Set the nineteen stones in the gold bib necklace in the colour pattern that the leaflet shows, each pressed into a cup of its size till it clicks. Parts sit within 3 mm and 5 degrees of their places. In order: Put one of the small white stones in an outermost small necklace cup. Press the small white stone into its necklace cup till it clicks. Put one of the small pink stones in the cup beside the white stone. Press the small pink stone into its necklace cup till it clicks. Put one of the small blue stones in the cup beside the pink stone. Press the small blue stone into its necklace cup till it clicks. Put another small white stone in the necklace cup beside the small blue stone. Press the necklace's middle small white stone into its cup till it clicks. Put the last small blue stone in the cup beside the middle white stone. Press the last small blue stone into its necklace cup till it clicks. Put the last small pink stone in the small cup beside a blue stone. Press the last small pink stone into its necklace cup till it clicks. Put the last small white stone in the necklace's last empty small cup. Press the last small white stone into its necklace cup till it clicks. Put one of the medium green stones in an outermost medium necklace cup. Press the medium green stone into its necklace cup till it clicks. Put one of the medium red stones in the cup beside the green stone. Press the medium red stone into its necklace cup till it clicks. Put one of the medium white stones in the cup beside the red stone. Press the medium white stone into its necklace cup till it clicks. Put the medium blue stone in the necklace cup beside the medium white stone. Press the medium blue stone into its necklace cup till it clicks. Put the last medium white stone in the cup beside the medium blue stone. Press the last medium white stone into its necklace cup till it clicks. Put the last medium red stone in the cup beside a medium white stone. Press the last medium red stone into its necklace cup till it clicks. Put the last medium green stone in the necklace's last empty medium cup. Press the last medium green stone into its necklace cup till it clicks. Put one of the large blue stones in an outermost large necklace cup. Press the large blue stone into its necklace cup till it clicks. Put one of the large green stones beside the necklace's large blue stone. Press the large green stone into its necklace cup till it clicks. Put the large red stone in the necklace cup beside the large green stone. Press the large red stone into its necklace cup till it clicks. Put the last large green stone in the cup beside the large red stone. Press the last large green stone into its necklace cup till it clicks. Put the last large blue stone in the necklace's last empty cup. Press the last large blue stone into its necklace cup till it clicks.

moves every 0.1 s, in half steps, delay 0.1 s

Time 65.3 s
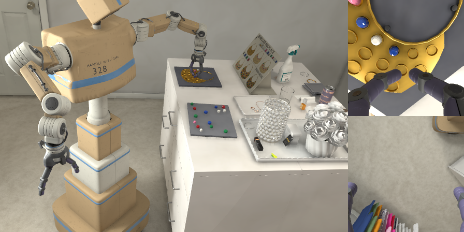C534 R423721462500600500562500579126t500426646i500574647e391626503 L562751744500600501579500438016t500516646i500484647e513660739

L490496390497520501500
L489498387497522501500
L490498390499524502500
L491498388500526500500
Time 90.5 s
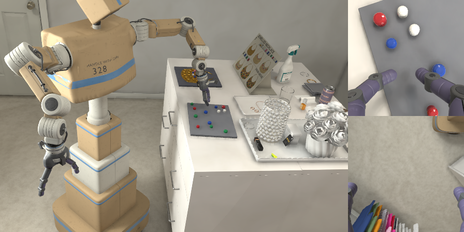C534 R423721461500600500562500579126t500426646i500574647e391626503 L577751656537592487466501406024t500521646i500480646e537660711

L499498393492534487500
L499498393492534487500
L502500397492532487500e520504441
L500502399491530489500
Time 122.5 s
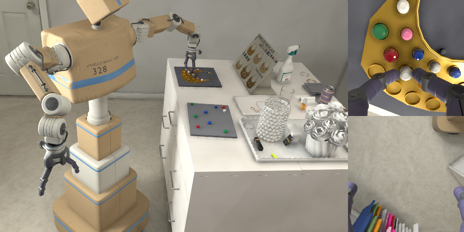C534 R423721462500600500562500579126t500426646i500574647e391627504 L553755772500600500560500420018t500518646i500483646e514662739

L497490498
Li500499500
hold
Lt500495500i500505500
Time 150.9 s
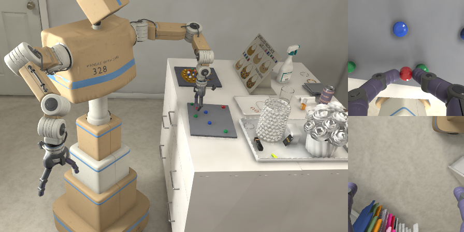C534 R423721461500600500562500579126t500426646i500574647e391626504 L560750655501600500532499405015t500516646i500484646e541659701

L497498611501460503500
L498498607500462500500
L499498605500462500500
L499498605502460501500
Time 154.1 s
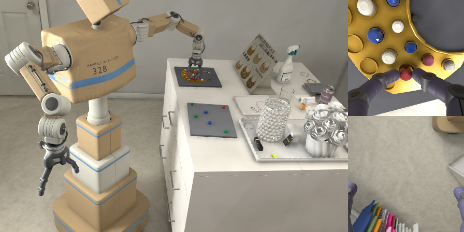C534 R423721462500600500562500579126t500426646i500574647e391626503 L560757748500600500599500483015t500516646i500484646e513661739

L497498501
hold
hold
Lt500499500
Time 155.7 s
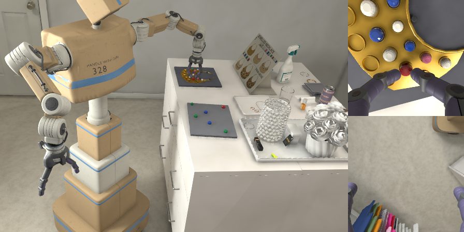C534 R423721462500600500562500579126t500426646i500574647e391626503 L560754748500600500599500483011t500514646i500486646e512660740

L497506501i500505500
L497512501t500495500i500505500
L497512501t500499500i500501500
L497514501t500498499i500506498
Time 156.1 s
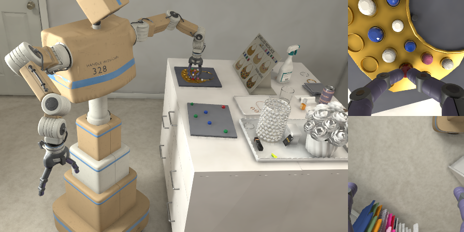C534 R423721461500600500562500579126t500426646i500574647e391626503 L560756748500600500599500483003t500509646i500490647e513660739

L497514501
hold
L497512501
hold
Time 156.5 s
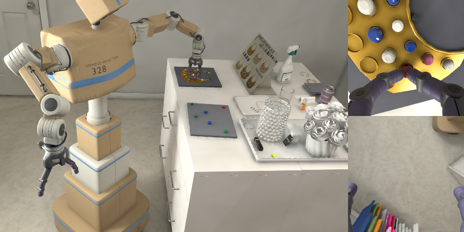C534 R423721461500600500562500579126t500426646i500574647e391626503 L560756748500600501599500484003t500509645i500490646e513661739

L497508501t500498500i500504499
L497490501t500499500i500501500
L498472496t500501500i500499500e491506506
L497468476500506500500t500503500i500496500e486506507
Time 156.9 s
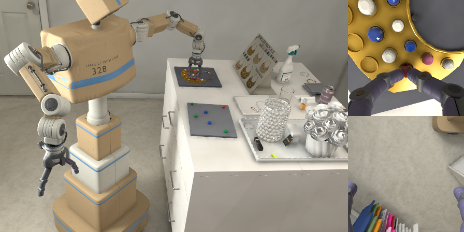C534 R423721462500600500562500579126t500426646i500574647e391627504 L560754748500600500599500483002t500509645i500490646e512661740

L493476449500512500500t500511500i500490500e489500505
L490484421500518500500
L490490404499522502500t500508500i500493500
L492494398497526501500
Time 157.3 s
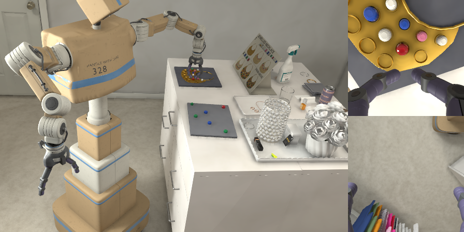C534 R423721462500600500562500579126t500426646i500574647e391627504 L559751736500600501596500474020t500519645i500482646e511661741

L490496397497528501500t500501501
L488498396500530500500
L489498398500530500500
L490496400499532502500
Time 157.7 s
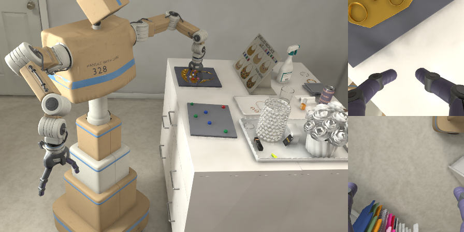C534 R423721462500600500562500579126t500426646i500574647e391626504 L558751714500600501589500454024t500521646i500480646e516661737

L490496400497532501500
L490498400497534501500
L490498400499534502500
L489500401499534502500e556498439
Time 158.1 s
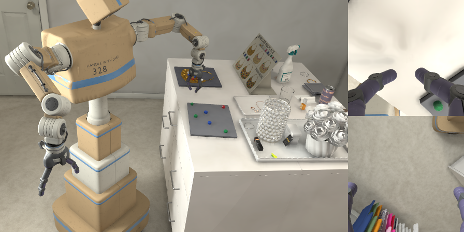C534 R423721461500600500562500579126t500426646i500574647e391626504 L556751692500600500575500434024t500520646i500480646e526661728

L490502404498534499500e551494435
L493506421498530499500
L494510438500524500500
L495506465499514502500
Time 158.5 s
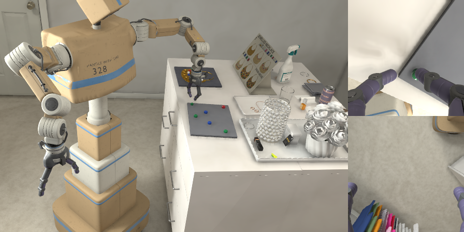C534 R423721461500600500562500579126t500426646i500574647e391626504 L555752673500600501558500418024t500520646i500480646e535661715

hold
hold
hold
hold
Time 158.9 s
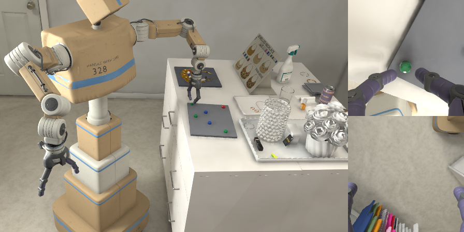C534 R423721462500600500562500579126t500426646i500574647e391626504 L555753670500600500554500416024t500520646i500480646e536661714

hold
L498498503
L499498504
hold
hold
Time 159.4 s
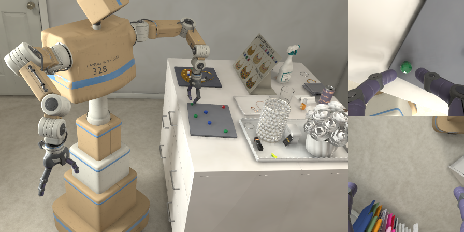C534 R423721461500600500562500579126t500426646i500574647e391626504 L555753670499600500554500416024t500520646i500480646e536661715

hold
L496510499
L496520499
L496524499
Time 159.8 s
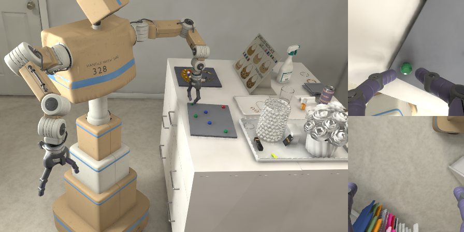C534 R423721461500600500562500579126t500426646i500574647e391626504 L555756670499600500554500416024t500520646i500480646e536662714

L497520501
L499510502
hold
Lt500501500
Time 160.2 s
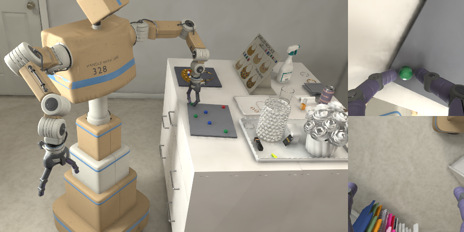C534 R423721461500600500562500579126t500426646i500574647e391626504 L554758670500600500554500416024t500520646i500480646e536663713

hold
Lt500495500i500505500
Lt500495500
hold
Lt500496500i500505500
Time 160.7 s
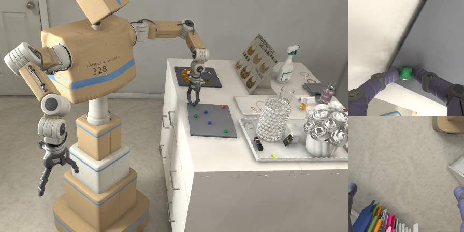C534 R423721461500600500562500579126t500426646i500574647e391626504 L555758670500600500554500416015t500516646i500484647e536663713

Lt500498499i500502499
hold
L498496503t500497499i500503499
L498482503
L499466509
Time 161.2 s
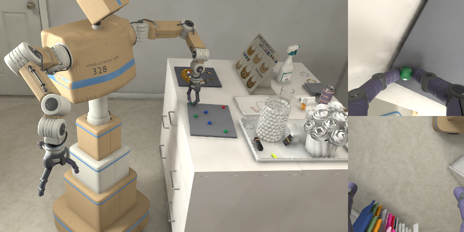C534 R423721461500600500562500579126t500426646i500574647e391626504 L554756671500600500554500416015t500516646i500484647e536662714

L504464529
L508470553500502500500
L511478577500506500500
L515486597500508500500
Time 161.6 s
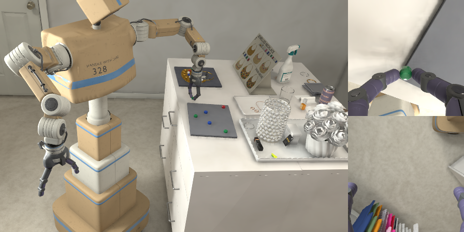C534 R423721461500600500562500579126t500426646i500574647e391626504 L557750683500600500552500415015t500515646i500484647e530660723

L516494605500508500500
L516496605501508498500
L515498607501510498500
L516498605501512498500
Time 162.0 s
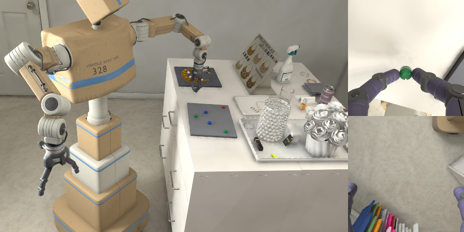C534 R423721462500600500562500579126t500426646i500574647e391626504 L560750703500600500547500412015t500515646i500484647e521660733

L517498608500514500500
L514496604500516500500
L514498604503518499500
L516500602503518499500
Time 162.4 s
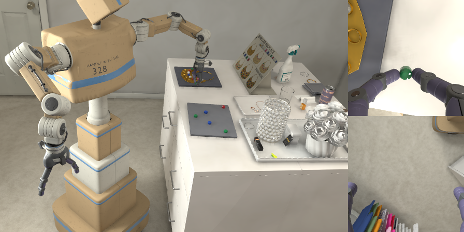C534 R423721462500600500562500579126t500426646i500574647e391626503 L564750729499600499535500406015t500515646i500484647e516660737

L514504587501516498500
L511508570501514498500
L505516547
L503520528
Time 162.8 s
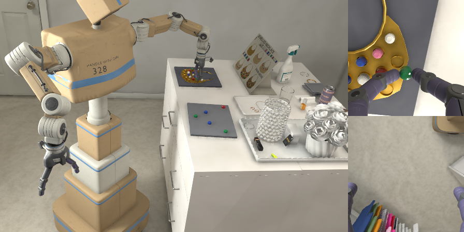C534 R423721462500600500562500579126t500426646i500574647e391626503 L566754742499600499528500404015t500515646i500484647e518661736

L499514512
L498504503501502498500
hold
L497496501501500498500
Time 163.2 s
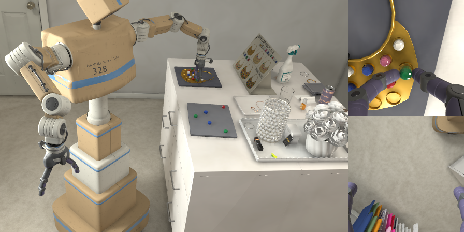C534 R423721462500600500562500579126t500426646i500574647e391626503 L566755743500600500527500404015t500515646i500484647e518661735

hold
hold
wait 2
L497496498
L496496495
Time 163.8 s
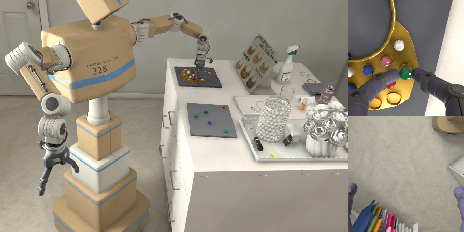C534 R423721462500600500562500579126t500426646i500574647e391626503 L566755743500600500527500404015t500515646i500484647e518661735

hold
hold
hold
L496502502
L497506505
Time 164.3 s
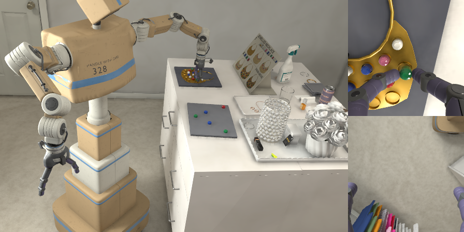C534 R423721462500600500562500579126t500426646i500574647e391626503 L566756743500600500527500404015t500515646i500484647e518661736

L498508503
L497506501
hold
hold
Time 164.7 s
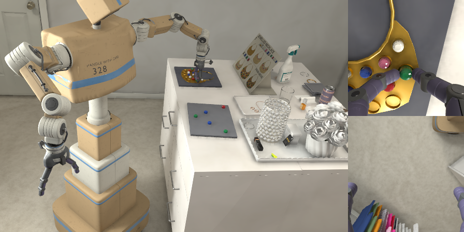C534 R423721462500600500562500579126t500426646i500574647e391626503 L566757743500600500527500404015t500516646i500484647e519661735

hold
L497498501
Lt500499500i500503499
Li500501500
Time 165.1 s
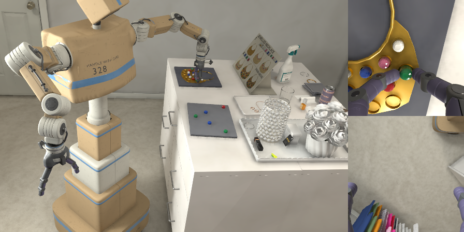C534 R423721462500600500562500579126t500426646i500574647e391626503 L566757743500600500527500404015t500516646i500484647e519661735

L497494501t500501500i500499500
L497482501t500503500i500496500
L496474499
L496478499
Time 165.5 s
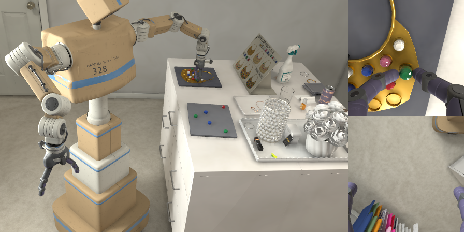C534 R423721462500600500562500579126t500426646i500574647e391626503 L566754743500600500527500404021t500519646i500481647e518661736

Lt500501500i500499500
hold
hold
L500498500t500494500i500505500
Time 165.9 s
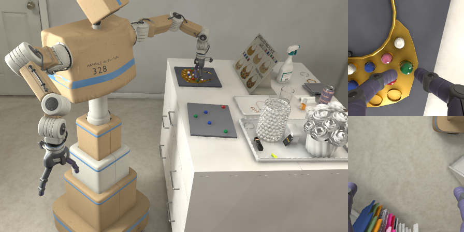C534 R423721462500600500562500579126t500426646i500574647e391626503 L566754743500600500527500404022t500519646i500481647e518661736

L500500500
L498500499t500494500i500505500
L498500499t500494500i500505500
L498506499t500494500i500505500
